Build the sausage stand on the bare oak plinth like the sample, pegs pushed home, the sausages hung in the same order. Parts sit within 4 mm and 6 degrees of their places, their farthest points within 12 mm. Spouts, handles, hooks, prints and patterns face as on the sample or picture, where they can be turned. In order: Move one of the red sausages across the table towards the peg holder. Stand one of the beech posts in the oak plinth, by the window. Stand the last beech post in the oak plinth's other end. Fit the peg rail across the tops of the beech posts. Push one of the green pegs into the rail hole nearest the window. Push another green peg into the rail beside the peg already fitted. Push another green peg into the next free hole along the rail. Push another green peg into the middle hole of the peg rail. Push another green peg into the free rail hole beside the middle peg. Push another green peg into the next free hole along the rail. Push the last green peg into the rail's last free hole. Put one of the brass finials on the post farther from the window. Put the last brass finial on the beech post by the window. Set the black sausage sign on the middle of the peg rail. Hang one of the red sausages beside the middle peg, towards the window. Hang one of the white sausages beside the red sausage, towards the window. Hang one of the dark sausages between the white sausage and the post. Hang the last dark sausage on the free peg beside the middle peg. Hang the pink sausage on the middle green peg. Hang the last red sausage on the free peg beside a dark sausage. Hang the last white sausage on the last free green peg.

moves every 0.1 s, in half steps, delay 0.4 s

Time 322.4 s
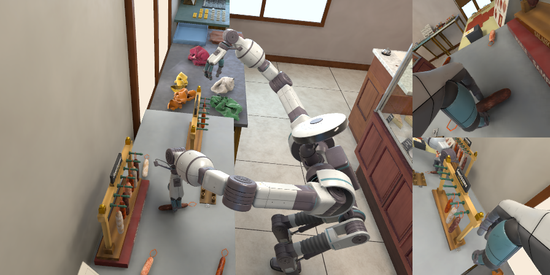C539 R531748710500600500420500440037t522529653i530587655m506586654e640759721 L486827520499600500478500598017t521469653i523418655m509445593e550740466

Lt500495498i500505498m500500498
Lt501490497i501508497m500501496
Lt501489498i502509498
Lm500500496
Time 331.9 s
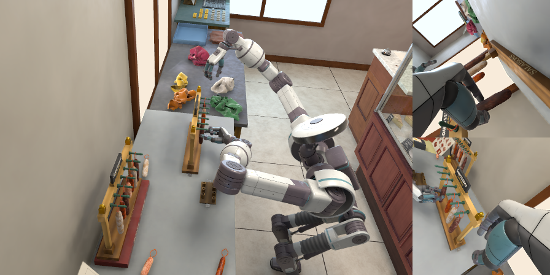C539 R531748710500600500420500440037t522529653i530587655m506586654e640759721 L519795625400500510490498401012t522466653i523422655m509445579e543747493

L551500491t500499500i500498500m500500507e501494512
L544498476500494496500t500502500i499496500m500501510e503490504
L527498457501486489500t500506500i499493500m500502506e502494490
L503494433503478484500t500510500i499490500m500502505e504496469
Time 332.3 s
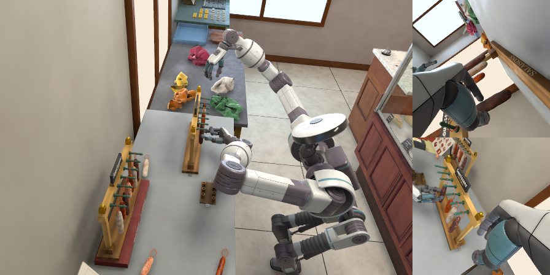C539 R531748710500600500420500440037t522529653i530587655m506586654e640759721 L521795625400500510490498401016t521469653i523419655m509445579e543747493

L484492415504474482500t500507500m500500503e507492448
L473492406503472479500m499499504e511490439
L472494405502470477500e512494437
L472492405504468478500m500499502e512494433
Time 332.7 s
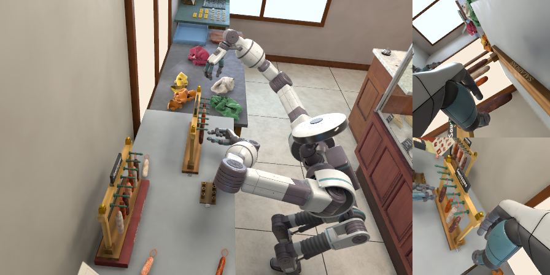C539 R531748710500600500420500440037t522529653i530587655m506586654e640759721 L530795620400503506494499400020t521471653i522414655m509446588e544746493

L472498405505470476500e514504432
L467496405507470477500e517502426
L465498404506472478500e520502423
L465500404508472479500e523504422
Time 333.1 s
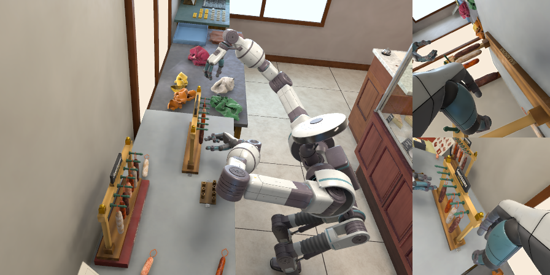C539 R531748710500600500420500440037t522529653i530587655m506586654e640759721 L526794603402516489511501401030t521477653i522406655m509446591e545744481

L467502405508474479500e526510421
L465500404508474477500e530510421
L465502404510474478500e533512420
L463504403511476481500e537514420
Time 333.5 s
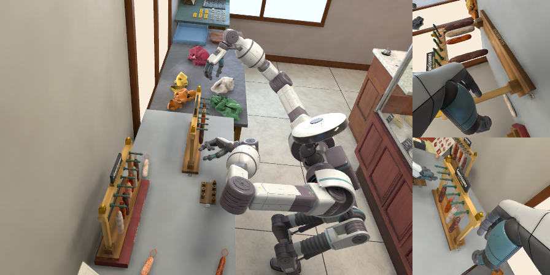C539 R531748710500600500420500440037t522529653i530587655m506586654e640759721 L519794579412534469534501406031t521478653i522406655m509446592e549744465

L463506403511478481500e541516422
L463506403512478479500e544518421
L461508404514478480500e545522424
L459508404515478483500e546522431
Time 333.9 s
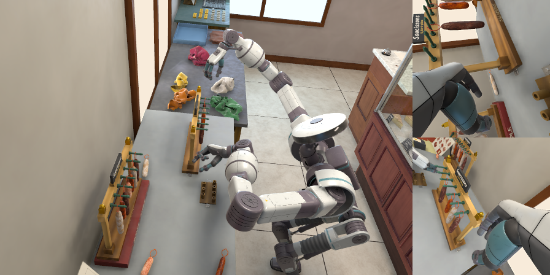C539 R531748710500600500420500440037t522529653i530587655m506586654e640759721 L513795558425550456551500414031t521478653i522406655m509446592e555747447

L461510404515480483500e547526432
L462510403517480483500e552524432
L460510402517480483500e550522440
L457508403518482486500e551524442
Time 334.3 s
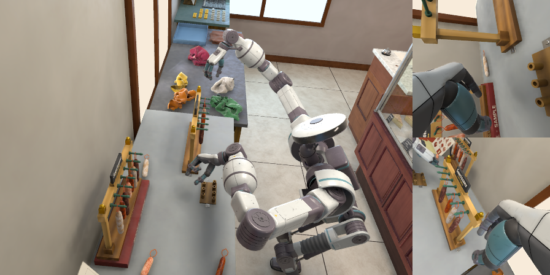C539 R531748710500600500420500440037t522529653i530587655m506586654e640759721 L506797540439563451562499422031t521478653i522406655m509446592e564751430

L457508403518482486500e549526448
L458510401518482486500e550522450
L457508403519484487500e545520459
L457508403521484488500e544518463
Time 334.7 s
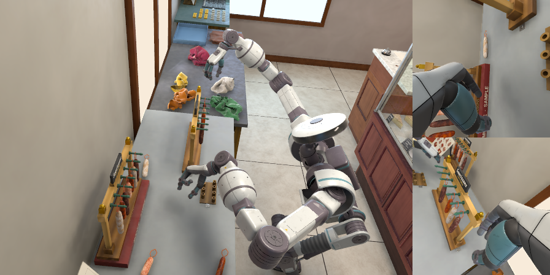C539 R531748710500600500420500440037t522529653i530587655m506586654e640759721 L498800517458577452574499433031t521478653i522406655m509446592e575756416

L457508403521484488500e539520468
L456508400521484488500e535518472
L456512400520484490500e531518477
L455510402522484490500e530514479
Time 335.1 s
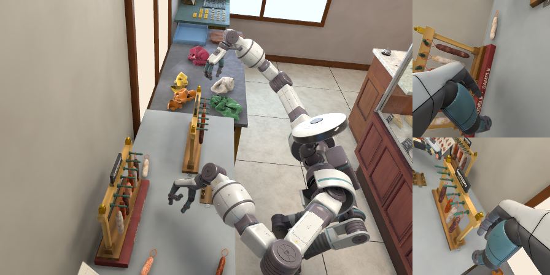C539 R531748710500600500420500440037t522529653i530587655m506586654e640759721 L489802497472586458582499443031t521478653i522406655m509446592e585761406

L455510402522484490500
L456508400524484491500
L455510402523486493500
L455512402523486493500e504510495
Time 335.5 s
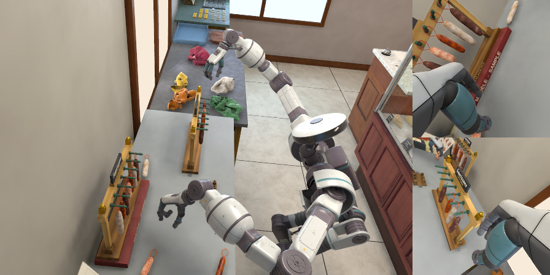C539 R531748710500600500420500440037t522529653i530587655m506586654e640759721 L480804476485594470588500453031t521478653i522406655m509446592e593764400

L457514407521486492500e504506497
L466520422518488495500
L475528444512490497500
L486526469
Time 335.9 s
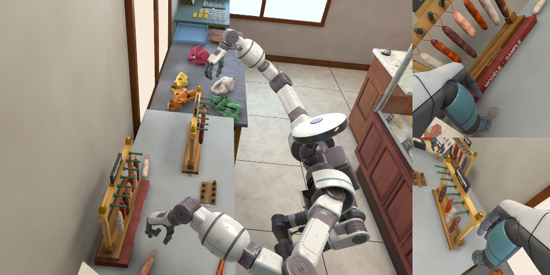C539 R531748710500600500420500440037t522529653i530587655m506586654e640759721 L472807456494599486593500463031t521478653i522406655m509446592e597768397

L494522489
L501514498500500500500
hold
L500500500
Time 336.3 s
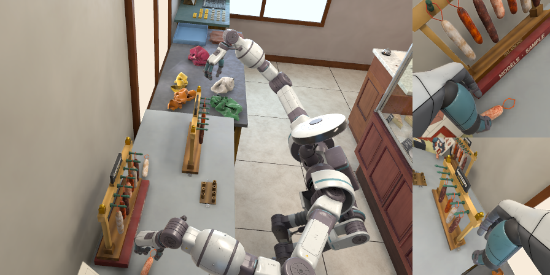C539 R531748710500600500420500440037t522529653i530587655m506586654e640759721 L464811440500600500596500471031t521478653i522406655m509446592e596770397

hold
hold
L500504500
L500510500
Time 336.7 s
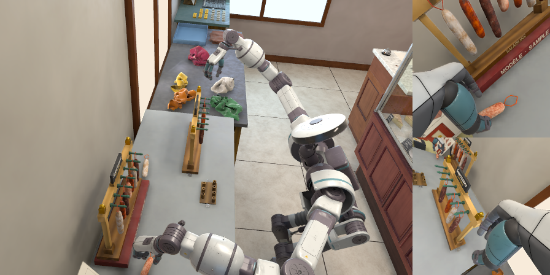C539 R531748710500600500420500440037t522529653i530587655m506586654e640759721 L464814439500600500596500472031t521478653i522406655m509446592e596772397

L500522500
L500532500
L500540500
L500540500t500498500i500503500
L502536501t500495500i500506500e505504498
L502530501
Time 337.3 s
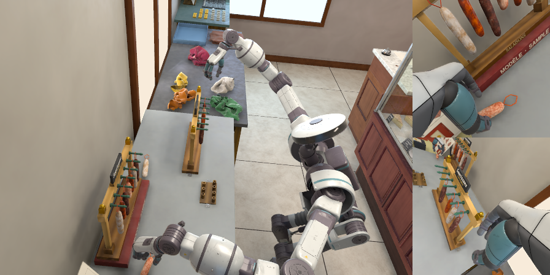C539 R531748710500600500420500440037t522529653i530587655m506586654e640759721 L464816439500600500596500472031t521478653i522406655m509446592e596772397

L499516502t500496500i501506500
L500514500t500496500i501506500
Li501506500
Lt500496500i501506500
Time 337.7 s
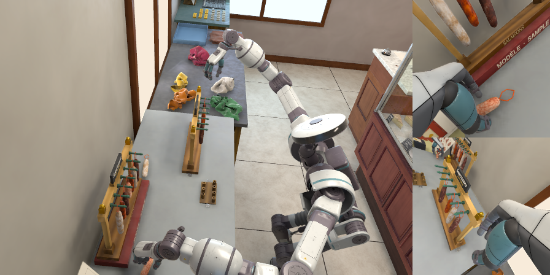C539 R531748710500600500420500440037t522529653i530587655m506586654e640759721 L464824439500600500596500472030t521477653i522407655m509446592e597775397

Lt500496500i501506500
Lt500496500i501506500
Lt500496500i500506500
Lt499500500i500502500
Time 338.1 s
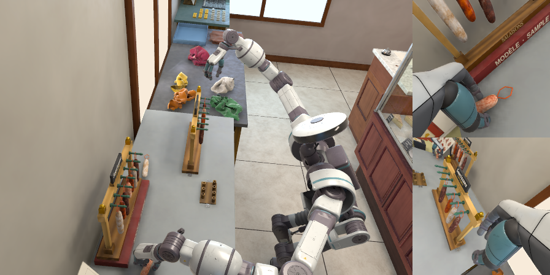C539 R531748710500600500420500440037t522529653i530587655m506586654e641758721 L463827439500600500596500472020t522471653i523416655m509446592e597775397

Lt500496499i500505498
Lt501492498i501508497m500500496
Lt501489498i501510497
Lt501489498m500500496
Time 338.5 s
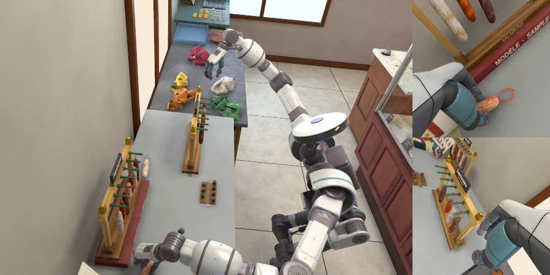C539 R531748710500600500420500440037t522529653i530587655m506586654e641758721 L464827439500600500596500472014t522468653i524421655m509446593e597775397

Li502510498m500500496
L502494501m500500496
L500488500m500500496
L500474500i501510497m500500496
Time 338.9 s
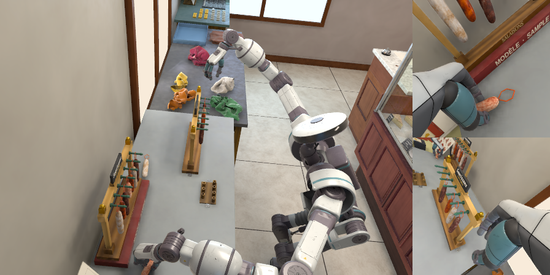C539 R531748710500600500420500440037t522529653i530587655m506586654e641758721 L463827439500600500596500472012t521467653i524423655m509446590e597775397

L499464502
L502458501t501490498m500500496
L500462500
L500472500
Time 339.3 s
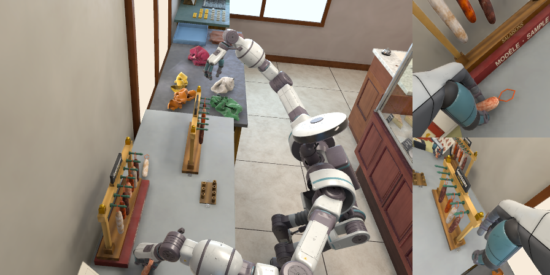C539 R531748710500600500420500440037t522529653i530587655m506586654e641758721 L464826439500600500596500472011t521466653i524424655m509445585e597775397

L500482500t501489497m500499498
L500490500
hold
hold
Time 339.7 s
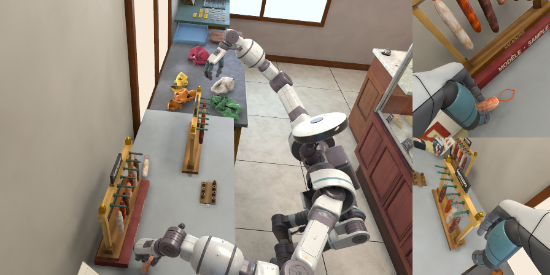C539 R531748710500600500420500440037t522529653i530587655m506586654e641758721 L464818439500600500596500472011t521466653i524424655m509445580e597773397

hold
B498498500
B494495500
B489490500
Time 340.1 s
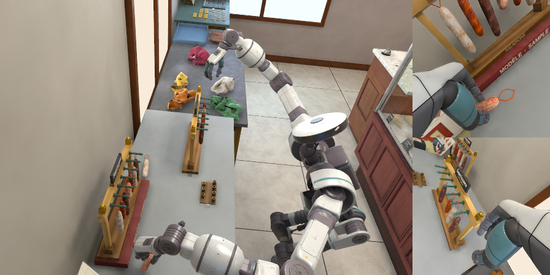C539 R531748710500600500420500440037t522529653i530587655m506586654e641758721 L464816439500600500596500472011t521466653i524424655m509444579e596773397

B482484499
B476479499
B471474499
B467471500
B463468500
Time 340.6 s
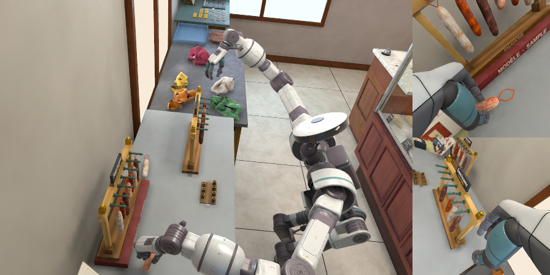C539 R532748711500600500420500440037t522529653i530587655m506586654e643758723 L465817440500600501596500472011t521466653i524424655m509444579e599773399

B460465499
B458463499
B457463499
B458463499
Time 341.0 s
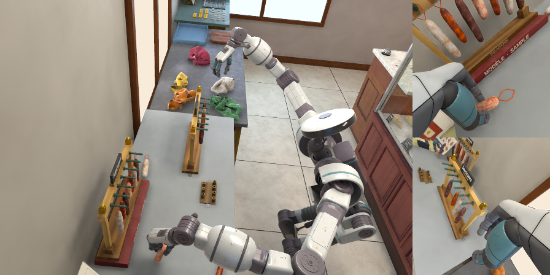C539 R546748722500600500420500440037t522529653i530587655m506586654e656758732 L478816451500600500596500472011t521466653i524424655m509444579e611773409

B459464499
B461465499
B463468499
B467471499
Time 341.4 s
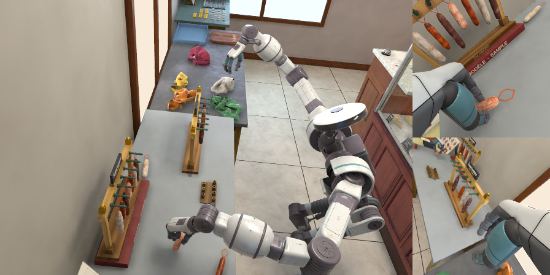C539 R565748736500600500420500441037t522529653i530587655m506586654e674758747 L496816466500600500596500472011t521466653i524424655m509444579e629773423

B472475500
B477480500
B482485500
B488490499
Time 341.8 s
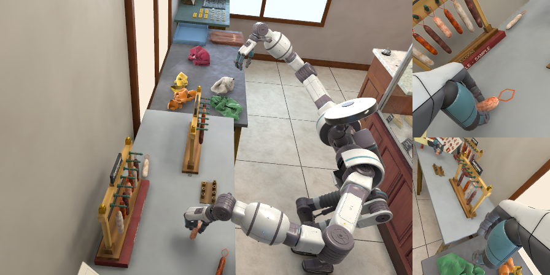C539 R583748751500600500419500441037t522529653i530587655m506586654e693758761 L514816481500600500596500471011t521466653i524424655m509444579e646773437

B495495500
hold
hold
hold
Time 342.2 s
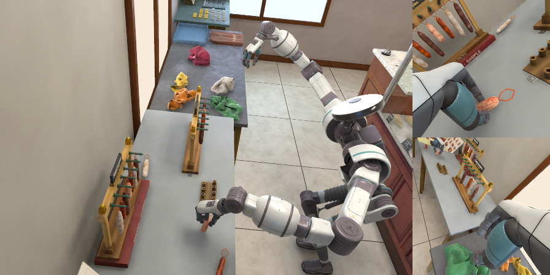C539 R594748759499600500419500441037t522529653i530587655m506586654e704758769 L525816489500600500596500471011t521466653i524424655m509444579e657773445

hold
hold
hold
hold
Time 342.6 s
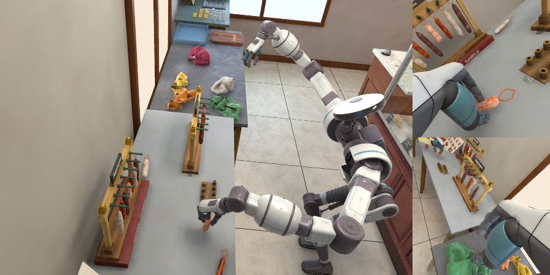C539 R595748760500600500419500441037t522529653i530587655m506586654e705758770 L526816490500600500596500471011t521466653i524424655m509444579e658773447

hold
hold
hold
L500496509496504498500
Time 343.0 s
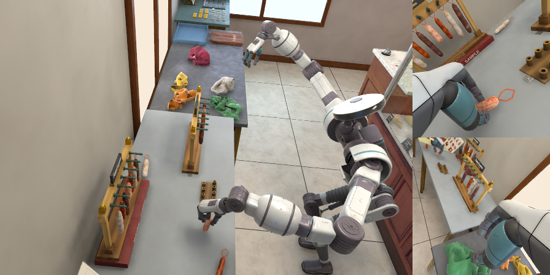C539 R595748760500600500419500441037t522529653i530587655m506586654e705758770 L526816490500600500596500471011t521466653i524424655m509444579e658773447

L500494520493508497500
L498488537485514495500
L498486552479520492500
L497482563476524491500
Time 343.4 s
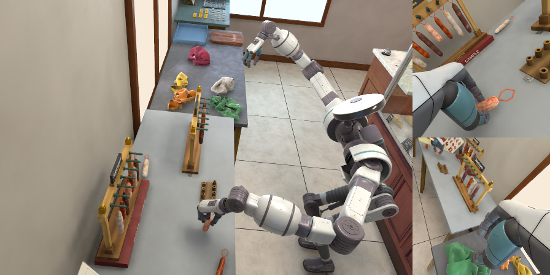C539 R595748760500600500419500441037t522529653i530587655m506586654e705758770 L526816490500600500596500471011t521466653i524424655m509444579e658773447

L496482565473526492500e451472539
L496480565473526492500
L499482564474526490500
L499482564474526490500
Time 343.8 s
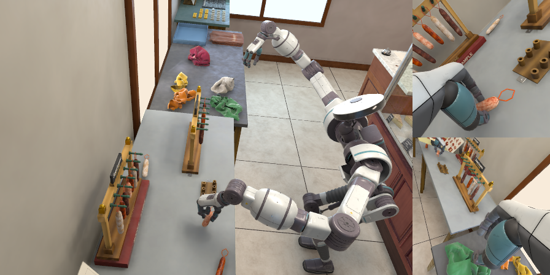C539 R595748760500600500419500441037t522529653i530587655m506586654e705758770 L526814496503600490592494462011t521466653i524424655m509444579e653771450

L499484564474526490500
L498484561474524490500e455472550
L499484559474524490500e458468553
L500486557474526490500e460470552
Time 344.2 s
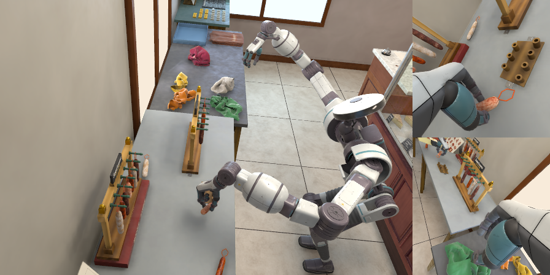C539 R595748760500600500419500441037t522529653i530587655m506586654e705758770 L525810509505595471583479448011t521466653i524424655m509444579e643765459

L501488554474526490500
L500488551474526490500
L501490549474526490500
L501490549476526491500
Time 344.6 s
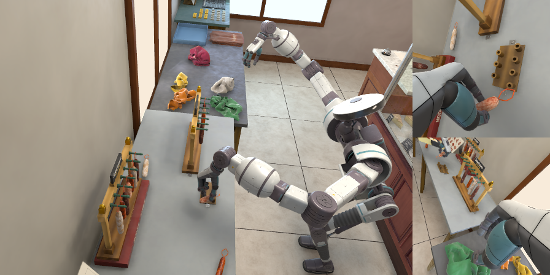C539 R595748760500600500419500441037t522529653i530587655m506586654e705758770 L525806521504588452570463439011t521466653i524424655m509444579e633760469

L502492547476526491500
L502492543474526490500
L502494538474526490500e478478547
L503496537474526490500
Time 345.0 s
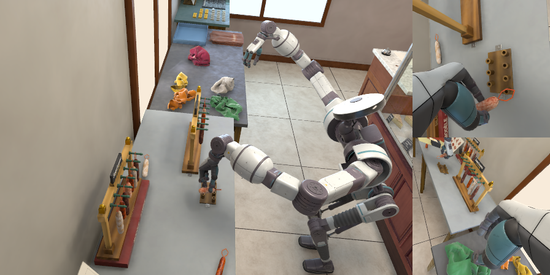C539 R595748760500600500419500441037t522529653i530587655m506586654e705758770 L525803531499576435555446436011t521466653i524424655m509444579e625756480

L504496535474526490500
L504496535476526491500
L503498530476526491500
L503498528476526491500
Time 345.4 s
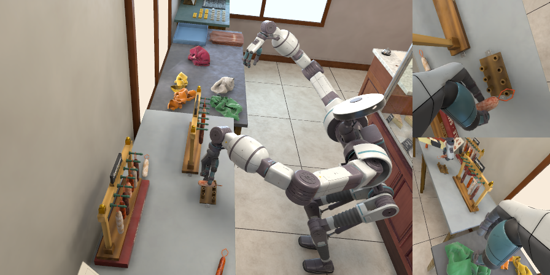C539 R595748760500600500419500441037t522529653i530587655m506586654e705758770 L525801540490564423538431438011t521466653i524424655m509444579e620752490

L503500526474526490500
L505500522474526490500
L505500522476526489500e494484526
L505500518476526489500t502490498
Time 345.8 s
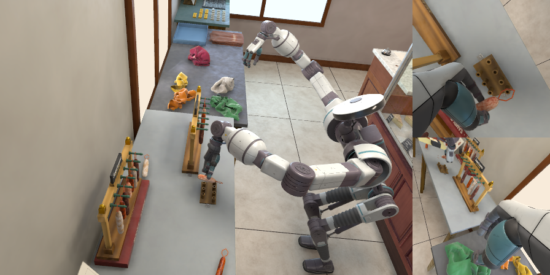C539 R595748760500600500419500441037t522529653i530587655m506586654e705758770 L525800546479549416522418447011t521466653i524424655m509444579e616749499

L505502518476526491500
L505506513474526490500
L503504512475526488500
L505504513476526489500
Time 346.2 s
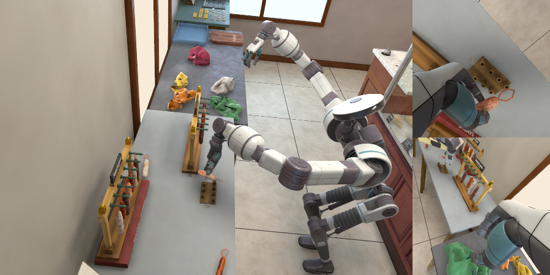C539 R595748760500600500419500441037t522529653i530587655m506586654e705758770 L526800550467537413508409458011t521466653i524424655m509444579e614747505

L507502514476526489500
L508502515474524490500e497486521
L508502517474524490500e498480523
L508502521474524490500e495488524
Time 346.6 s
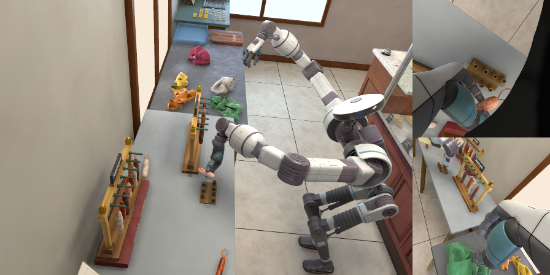C539 R595748760500600500419500441037t522529653i530587655m506586654e705758770 L526800554450523416492403478011t522466653i524424655m509444579e613745509

L507502523474522490500e495492524
L507502528472522489500e495490531
L508498530472522489500e497484530
L511496534472522489500e496486531
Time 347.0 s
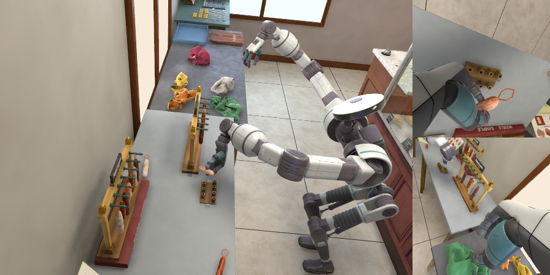C539 R595748760500600500419500441037t522529653i530587655m506586654e705758770 L527800558437512424483402499011t522466653i524424655m509444579e613742513

L510496536472522489500e496484536
L510496540472520489500
L508492544471520491500
L510492544471520491500
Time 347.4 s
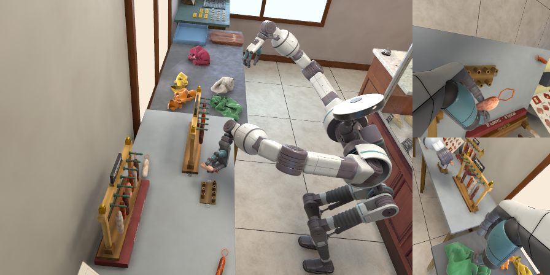C539 R595748760500600500419500441037t522529653i530587655m506586654e705758770 L527800563426504432477404519011t522466653i524424655m509444579e612740519

L510492549472520489500
L511492552469520490500
L511490556469518490500
L512488559469518490500e503478559
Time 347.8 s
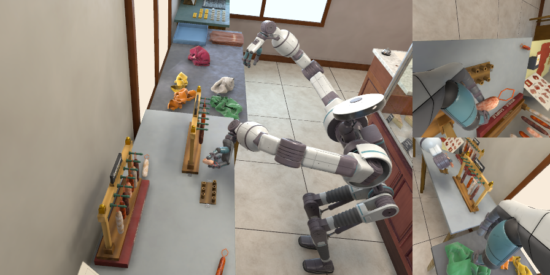C539 R595748760500600500419500441037t522529653i530587655m506586654e705758770 L529798572416497446475414545011t522466653i524424655m509444579e611737527

L512486563469518490500e505476564
L513484566468518492500e507478565
L514486569468518492500
L513484572468516492500
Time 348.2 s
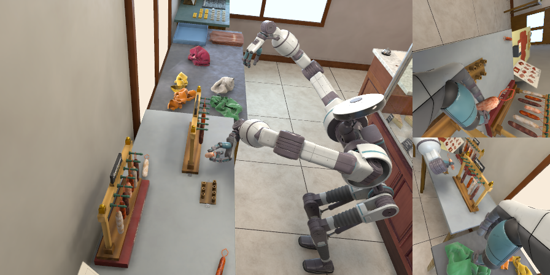C539 R595748760500600500419500441037t522529653i530587655m506586654e705758770 L531796582409493459477426564011t522466653i524424655m509444579e611734537

L514482575468516494500e504496557
L515482577468518494500e499508548
L514482579466518493500
L514482579466516493500e510494555
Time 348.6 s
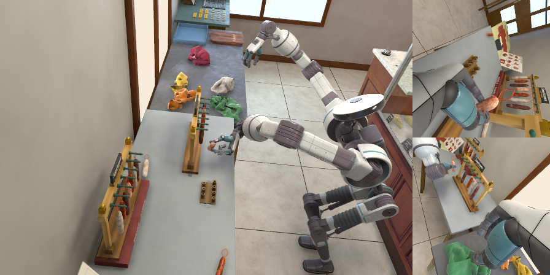C539 R595748760500600500419500441037t522529653i530587655m506586654e705758770 L534793598404492475482447583011t522466653i524424655m509444579e612729550

L514480579468516494500e504506544
L512480578468516494500e494522526
L506482573469516495500e492528518
L492486556478514496500e489528508
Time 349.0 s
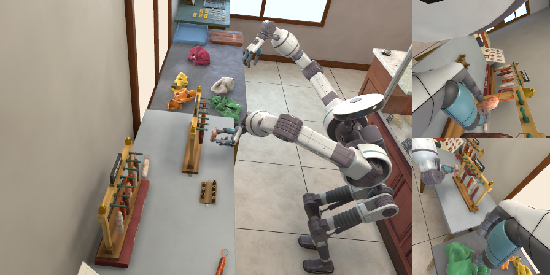C539 R595748760500600500419500441037t522529653i530587655m506586654e705758770 L536789615401493489491470595011t522466653i524424655m509444579e613729562

L480492537486510498500e489528504
L474494519e489526495
L479500508497502501500e490524493
L487498500e494512493
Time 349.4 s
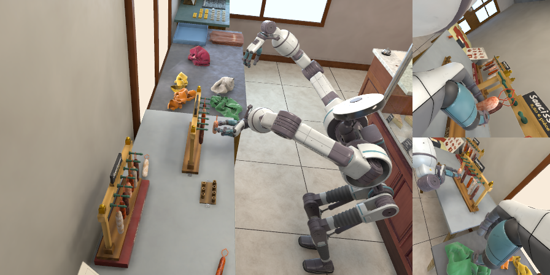C539 R595748760500600500419500441037t522529653i530587655m506586654e705758770 L539785632400498501501493600011t522466653i524424655m509444579e613732569

hold
hold
hold
L496500498e495510496
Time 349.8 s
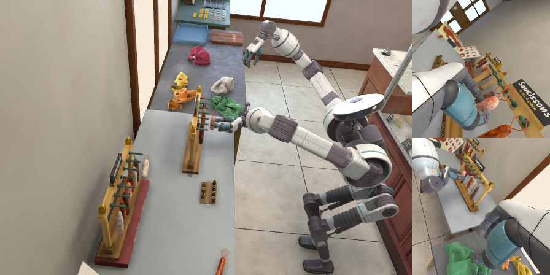C539 R595748760500600500419500441037t522529653i530587655m506586654e705758770 L535784638400500504504500600011t522466653i524424655m509444579e610737569

L493500497503496499500e491522491
L482502496504494500500e487534490
L472500498e486538491
L464502501502498501500e489534495
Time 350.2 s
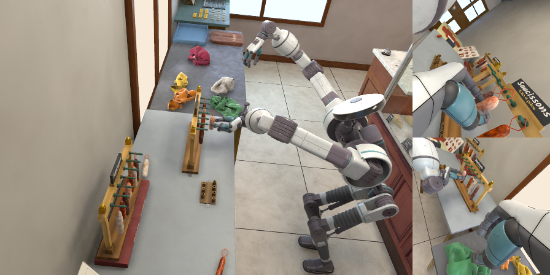C539 R595748760500600500419500441037t522529653i530587655m506586654e705758770 L534784638400499505505500600011t522466653i524424655m509444579e610738569

L462500502e491530500
L463502503e494524499
L466504502
L478510501
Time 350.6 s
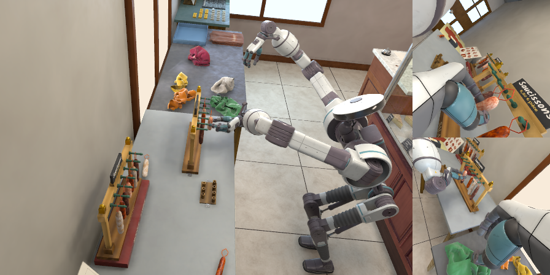C539 R595748760500600500419500441037t522529653i530587655m506586654e705758770 L530784637400499502502498600011t522466653i524424655m509444579e608744567

Re500502500 L488512501e494522499
L496512500e494522499
L496508498
L500504500
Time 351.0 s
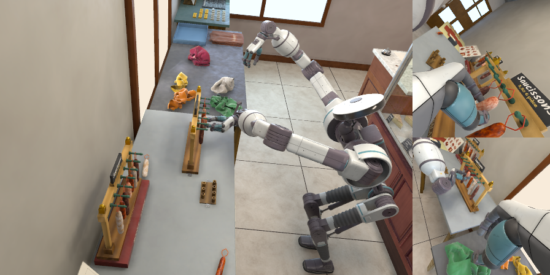C539 R595748760500600500419500441037t522529653i530587655m506586654e705758770 L523785638400499501501498600011t522466653i524424655m509444579e607749567

hold
hold
hold
Lt500493499i501508498
